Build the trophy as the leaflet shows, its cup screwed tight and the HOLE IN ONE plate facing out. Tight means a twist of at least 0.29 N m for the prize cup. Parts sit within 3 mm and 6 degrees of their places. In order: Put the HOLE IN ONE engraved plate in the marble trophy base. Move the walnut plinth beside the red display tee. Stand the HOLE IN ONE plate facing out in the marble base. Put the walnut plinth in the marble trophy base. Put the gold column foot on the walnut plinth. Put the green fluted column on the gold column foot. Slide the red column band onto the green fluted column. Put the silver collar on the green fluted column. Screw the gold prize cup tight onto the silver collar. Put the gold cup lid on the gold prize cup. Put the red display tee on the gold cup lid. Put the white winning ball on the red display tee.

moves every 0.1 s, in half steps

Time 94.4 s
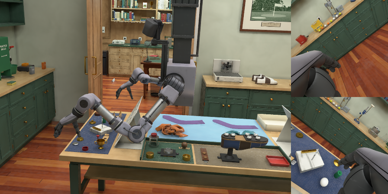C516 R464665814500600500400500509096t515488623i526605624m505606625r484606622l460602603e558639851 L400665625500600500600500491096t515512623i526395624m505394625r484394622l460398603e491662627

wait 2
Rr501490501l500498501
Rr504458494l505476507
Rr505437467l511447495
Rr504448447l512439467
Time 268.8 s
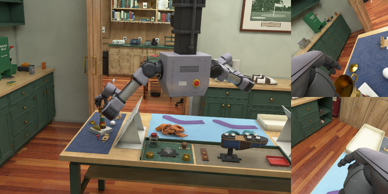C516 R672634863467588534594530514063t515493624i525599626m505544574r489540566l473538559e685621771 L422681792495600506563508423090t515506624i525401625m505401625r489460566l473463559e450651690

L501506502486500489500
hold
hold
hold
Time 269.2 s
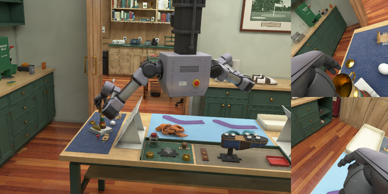C516 R672634863467588534594530514063t515493624i525599626m505544574r489540566l473538559e685621771 L423682792500600500564500423090t515506624i525401625m505401625r489460566l473463559e449652693

Lt500495500i500504500m500503500
Lt500493500i499505500m500505500
Li500505500
Lt500494500i500505500m500505500
Lt500493500i500505500m500505500
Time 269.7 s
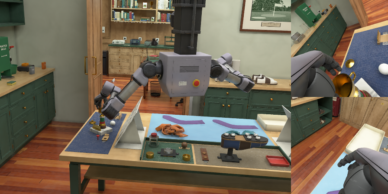C516 R672634863467588534594530514063t515493624i525599626m505544574r489540566l473538559e685621771 L423682792500600500564500423077t515498624i525407625m505406625r489460566l473463559e449652693

Lt500493500i500505500m500505500
Lt500494500i500505500m500505500
Lt500495500i500505500m500505500
Lt500495500i500505500m500505500
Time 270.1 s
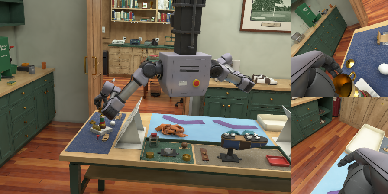C516 R672634863467588534594530514063t515493624i525599626m505544574r489540566l473538559e685621771 L423682792500600500564500423063t515491624i524413625m505413625r489460566l473463559e449652693

Lt500495500i500505500m500505500
Lt500496500i500505500m500505500
Lt500501500i500505500m500505500
Li500505500m500505500
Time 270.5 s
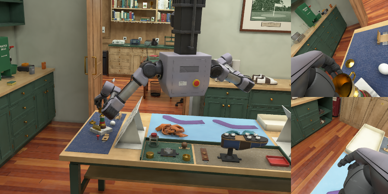C516 R672634863467588534594530514063t515493624i525599626m505544574r489540566l473538559e685621771 L423682792500600500564500423054t515488624i524420625m505419626r489460566l473463559e449652693

Li500505500m500505500
L500502500t500499500i500501500m500501500
L500504500t501488500i500504500m500505499r500500499l500500499
L501508497t501477497i499510499m500510497r500500497l500500497
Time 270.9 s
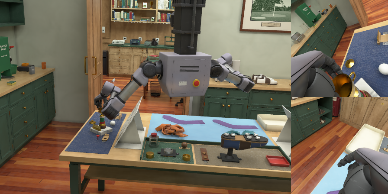C516 R672634863467588534594530514063t515493624i525599626m505544574r489540566l473538559e685621771 L423682792500600500564500423051t515488624i523422626m505422625r489460566l473463559e449652693

L499508498t502470494i499514498m500514496
Li499514497r500500497
Lt502470493i499516497m500515496r500500497l500500498
L500506500500518500500l500500498
L499506498500548500500r500500497l500500498
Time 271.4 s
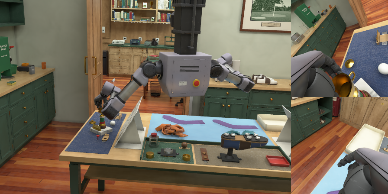C516 R672634863467588534594530514063t515493624i525599626m505544574r489540566l473538559e685621771 L423683792500600500560500420048t514486624i523423625m505423625r489460561l473463555e448651692

L499504498500572500500t503470494r500500497l500500498
L501504497499580498500
L501506497499580498500r500499497l500499498
L498506496500578500500
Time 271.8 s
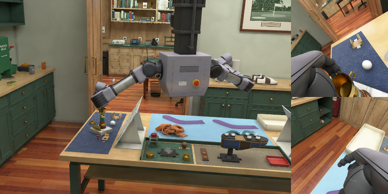C516 R672634863467588534594530514063t515493624i525599626m505544574r489540566l473538559e685621771 L423683792500600499510499401048t515487624i523423625m505423625r488459558l473462553e433630687

L498506496500580500500
L498506496499580498500m500514497r500499499l500499499
L498506496499582498500
L498506496500580500500
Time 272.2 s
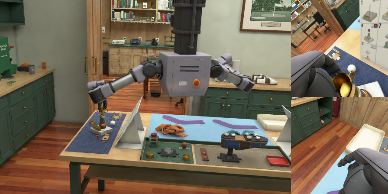C516 R672634863467588534594530514063t515493624i525599626m505544574r489540566l473538559e685621771 L423683792500600499455499410048t517486624i523422625m505423625r488458556l473461552e430627693

L499504498500576500500
L499506498499564498500t498471493r500499500l500499499
L501506497499552498500
L500506496500540500500
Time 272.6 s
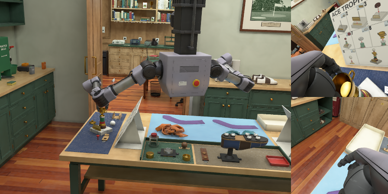C516 R672634863467588534594530514063t515493624i525599626m505544574r489540566l473538559e685621771 L423683792500600500420500440048t518486624i523422625m505423625r488457556l472460551e434636706

L498506496500530500500
L499506498498520501500
L501506497498514501500
L501506497498510501500t496472493
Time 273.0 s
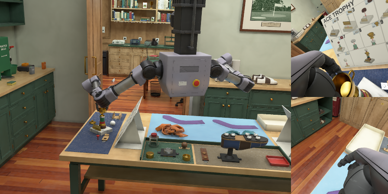C516 R672634863467588534594530514063t515493624i525599626m505544574r489540566l473538559e685621771 L423683792500600500412500452048t518485624i523422625m505423625r488457556l472460551e436638711

L501506497499508498500
L501506497499510498500
L499506498500510500500
L501506497498508501500t495472494
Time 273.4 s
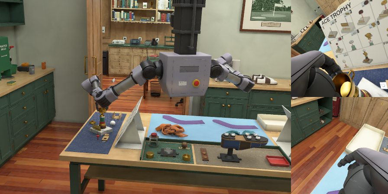C516 R672634863467588534594530514063t515493624i525599626m505544574r489540566l473538559e685621771 L423683792500600500410501456048t518485624i523422625m505423625r488457556l472460551e436639713

L501506497498508501500
L499506498500508500500
L499506498500508500500
L499506498498508501500
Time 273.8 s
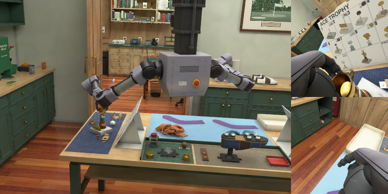C516 R672634863467588534594530514063t515493624i525599626m505544574r489540566l473538559e685621771 L423683792500600500409501459048t517486624i523422625m505423625r488457556l472460551e437639714

hold
hold
L500500500500500500500t496478496i499512498m500511498
L499502498500502500500t498493499i500504499m500504499
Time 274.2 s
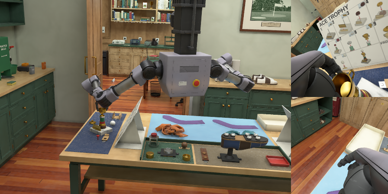C516 R672634863467588534594530514063t515493624i525599626m505544574r489540566l473538559e685621771 L423683792501600500409500459048t516486624i523422625m505423625r488457556l472460551e437640715

L498504496501506502500t501500500i500499500m500499500
Lt500501500
Lt500501500
Lt500501500i500499500m500499500
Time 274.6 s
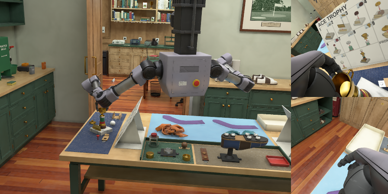C516 R672634863467588534594530514063t515493624i525599626m505544574r489540566l473538559e685621771 L422683792500600500408500462053t517488624i524420625m505420625r488457556l472460551e437640715

Lt500503500i500498500m500498500
Lt500506500i501494500m500494500r500501503l500501502
Lt499508500i501491500m500490500r500501505l500501504
Li501493500r500501505l500501505
Lt499503500i500497500m500496500r500501505l500501505
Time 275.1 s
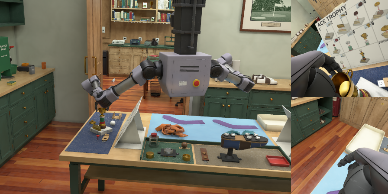C516 R672634863467588534594530514063t515493624i525599626m505544574r489540566l473538559e685621771 L422683792500600500408500462066t516494624i524412625m505413625r488458560l473461553e437640715

Lr500501504l500501504
Lm500501500r500502504l500501503
Ll500501502
hold
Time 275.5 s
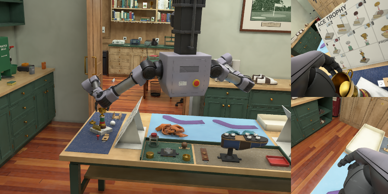C516 R672634863467588534594530514063t515493624i525599626m505544574r489540566l473538559e685621771 L422683792500600500408500462070t516496624i524411625m505411625r489460565l473462559e437640715

L500496500r500500501
L500490500
L500470500
L494450501500496500500
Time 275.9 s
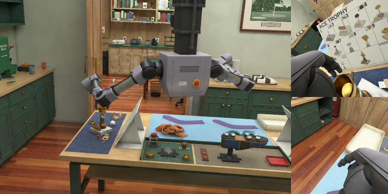C516 R672634863467588534594530514063t515493624i525599626m505544574r489540566l473538559e685621771 L422679792500600500408500462070t516496624i524411625m505411625r489460566l473463559e436639715

L475432507500478500500
L453430513499458498500
L433472518499444498500
L422524521500434500500
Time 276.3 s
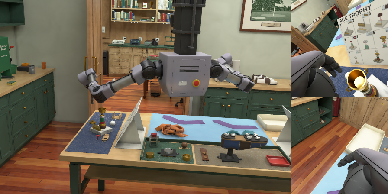C516 R672634863467588534594530514063t515493624i525599626m505544574r489540566l473538559e685621771 L411670795500600499424500435070t515496624i524411625m505411625r489460566l473463559e431630712

L430570520501434502500
L443590516501438502500
L465590510503454501500
L483578506501472502500
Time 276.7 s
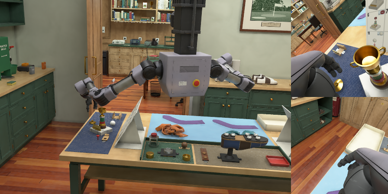C516 R672634863467588534594530514063t515493624i525599626m505544574r489540566l473538559e685621771 L401687798501600500455500411070t515496624i524411625m505411625r489460566l473463559e434636712

L495548503501486502500
hold
hold
hold
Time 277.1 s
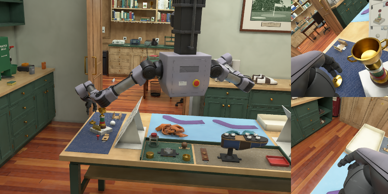C516 R672634863467588534594530514063t515493624i525599626m505544574r489540566l473538559e685621771 L401691798500600500458500409070t515496624i524411625m505411625r489460566l473463559e436638712

B500500499
B500500489
B500500471
B500500455
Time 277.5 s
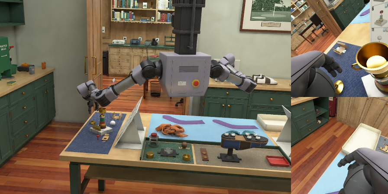C516 R679634857469588535595530509063t515493624i525599626m505544574r489540566l473538559e687621767 L405690806500600500453500411070t515496624i524411625m505411625r489460566l473463559e436638716

L503502501 B500500449
B500500454
B500500470
hold
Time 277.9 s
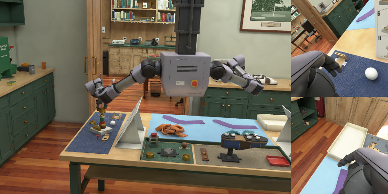C516 R696634843473588539595530498063t515493624i525600626m505544574r489540566l473538559e693621750 L418691823500600500444500417070t515496624i524411625m505411625r489460566l473463559e437638732

hold
hold
hold
hold
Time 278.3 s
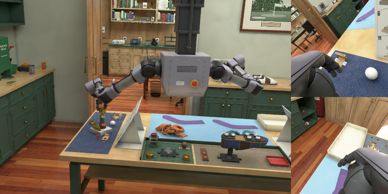C516 R695634843473588539595530499063t515493624i525599626m505544574r489540566l473538559e693621750 L417691823500600500444500417070t515496624i524411625m505411625r489460566l473463559e437638732

hold
L482516509500484500500
L464534517500466500500
L451548523500446500500
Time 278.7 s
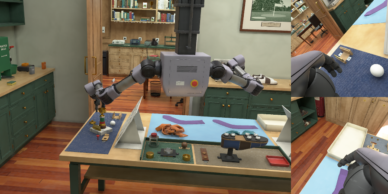C516 R695634843473588539595530499063t515493624i525599626m505544574r489540566l473538559e693621750 L414694825500600500453500411070t515496624i524411625m505411625r489460566l473463559e439640734

L443554525500432500500
L442558527501426502500
L442560527501428502500
L453558522501448502500
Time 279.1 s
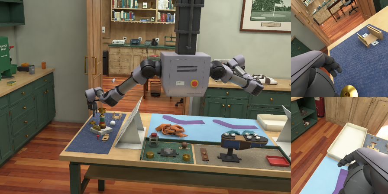C516 R695634843473588539595530499063t515493624i525599626m505544574r489540566l473538559e693621750 L400707831501600500507500400070t515496624i524411625m505411625r489460566l473463559e445645740

L464552517499468503500
L480532509499484503500
hold
hold
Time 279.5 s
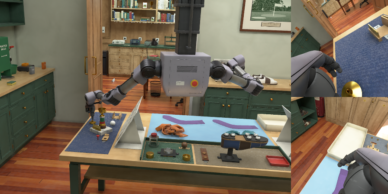C516 R695634843473588539595530499063t515493624i525599626m505544574r489540566l473538559e693621750 L397713832501600500517500401070t515496624i524411625m505411625r489460566l473463559e449646747

L500502500
hold
hold
L500516500t500497500i500502500m500502500
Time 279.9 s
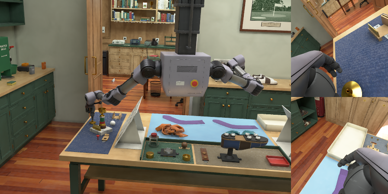C516 R695634843473588539595530499063t515493624i525599626m505544574r489540566l473538559e693621750 L397713832500600500517500401070t515496624i524411625m505411625r489460566l473463559e449646747

L500532500t500494500i500505500m500505500
L501538502
L500534500t499495500i500505500m500505500
L500520500t499495500i500505500m500505500
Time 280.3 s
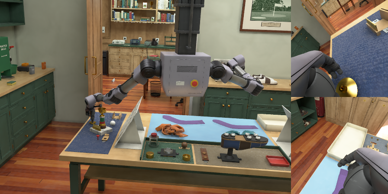C516 R695634843473588539595530499063t515493624i525599626m505544574r489540566l473538559e693621750 L397720832500600500517500401058t515489624i524417625m505417625r489460566l473463559e451645753

Li500505500m500505500
Lt500496500i500505500m500505500
Lt500496500i500505500m500505500
Lt500496500i500505500m500505500
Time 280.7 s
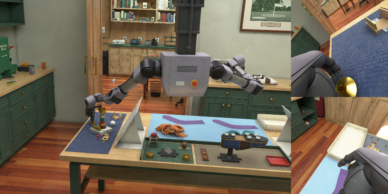C516 R695634843473588539595530499063t515493624i525599626m505544574r489540566l473538559e693621750 L397720832500600500517500401046t515485624i523423625m505423625r489460566l473463559e452645753

Lt500496500i500505500m500505500
Lt500496500i500505500m500505500
Lt500496500i500505500m500505500
Lt500496500i500505500m500505500
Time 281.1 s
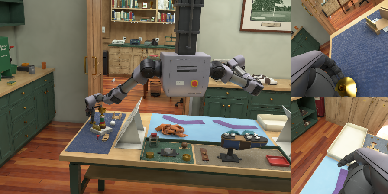C516 R695634843473588539595530499063t515493624i525599626m505544574r489540566l473538559e693621750 L397721832500600500517500401036t515480624i523429625m505429625r489460566l473463559e452645753

Lt500496500i500505500m500505500
Lt500496500i500505500m500505500
Lt500496500i500505500m500505500
Lt500496500i500505500m500505500
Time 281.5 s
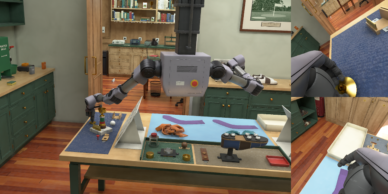C516 R695634843473588539595530499063t515493624i525599626m505544574r489540566l473538559e693621750 L397721832500600500517500401025t515475624i522435625m505436625r489460566l473463559e452645753

Lt500496500i499505500m500505500
Lt500495500i499505500m500505500
Lt500495500i499506500m500505500
Lt500495500i499506500m500506500
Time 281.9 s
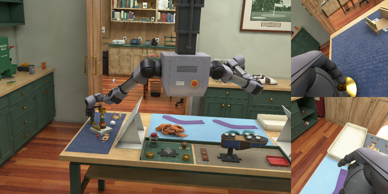C516 R695634843473588539595530499063t515493624i525599626m505544574r489540566l473538559e693621750 L397721832500600500517500401013t515470624i521441626m505442626r489460566l473463559e452645753

Lt500495500i499506500m500506500
Lt500498500i500503500m500506500
Lt501495499i500503499m500502499
Lt501488496i500506497m500504496r500500497l500499498
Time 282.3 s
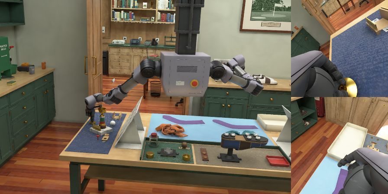C516 R695634843473588539595530499063t515493624i525599626m505544574r489540566l473538559e693621750 L397720832500600500517500401010t515469625i521444626m505445626r489460566l473463559e452645753

Lt502482494i499508496m500506495l500500497
Lt502482494m500507496r500500497
Li499510496m500508496r500500497l500500498
L500494500i499510497r500500497l500500498
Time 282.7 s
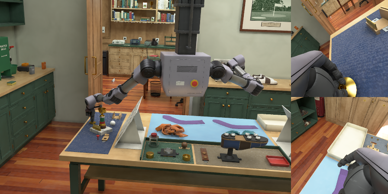C516 R695634843473588539595530499063t515493624i525599626m505544574r489540566l473538559e693621750 L397721832500600500517500401008t515467624i521444625m505445625r489460562l473462556e452645753

L500486500t501484495r500500497l500500498
L498474501r500500497l500500498
L498462501
L497452499r500499497l500499498
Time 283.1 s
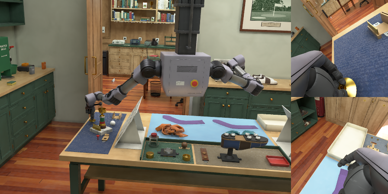C516 R695634843473588539595530499063t515493624i525599626m505544574r489540566l473538559e693621750 L397714832500600500517500401008t515467624i521444626m505445625r489460559l473462554e450646749

L499450498
L500466500
Lr500499499l500499499
hold
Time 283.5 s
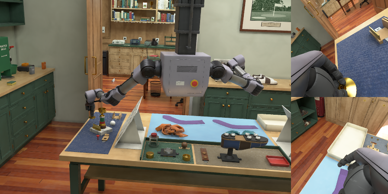C516 R695634843473588539595530499063t515493624i525599626m505544574r489540566l473538559e693621750 L397709832500600500517500401008t515467624i521444626m505445625r488459556l473461552e448646745

hold
L500498500m500508497r500499499l500499499
R500494500e500494500 L500492500e501494497
R500482500e500482500 L500482500e499482498
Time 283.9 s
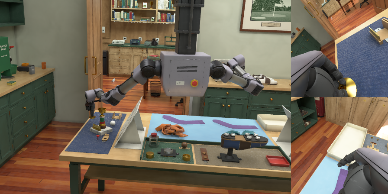C516 R695633843473588539595530499063t515493624i525599626m505544574r489540566l473538559e693621750 L397708832500600500517500401008t515467624i521444626m505445625r488457555l472460551e448646745

R500466500e500466500 L500468500e500468500
R500456500e499458503 L500456500e499460498
R500448500e498458505 L500446500e497456493
R500452500e498458505 L500450500e497458495
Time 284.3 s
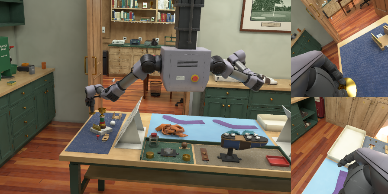C516 R695623843473588539595530499063t515493624i525599626m505544574r489540566l473538559e693613751 L397698832500600500517500401008t515467624i521444626m505445625r488457555l472460551e447638744

R500456500e499460503 L500456500e499460498
R500462500e500460500 L500462500e501460502
R500462500e500460500 L500460500e500460500
R500460500e500460500 L500458500e500460500
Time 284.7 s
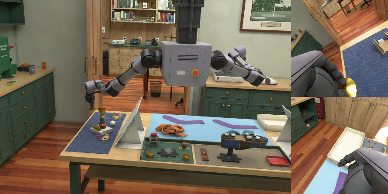C516 R695615843473588539595530499063t515493624i525599626m505544574r489540566l473538559e693605751 L397689832500600500517500401008t515467624i521444626m505445625r488457555l472460551e447629744

R500460500e500460500 L500460500e500460500
R500460500e500460500 L500462500e501460502
R500460500e500460500 L500462500t503483494i499510496e501460502
R500462500e500460500 L500462500e500460500
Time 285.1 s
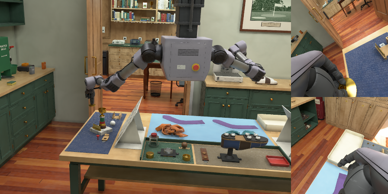C516 R695606843473588539595530499063t515493624i525599626m505544574r489540566l473538559e693596751 L397681832500600500517500401007t515467624i521444626m505445625r488457555l472460551e447621744

R500460500e500460500 L500458500e500460500
R500460500e500460500 L500458500e500458500
R500462500e499460498 L498462501e501458502
R500470500e500460496 L500470500e504460505
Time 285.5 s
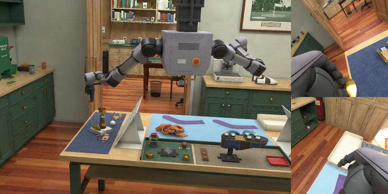C516 R695598843473588539595530499063t515493624i525599626m505544574r489540566l473538559e693588751 L397673832500600500517500401007t515467624i521444626m505445625r488457555l472460551e447612744

R500480500e500470496 L500480500e504470505
hold
hold
hold
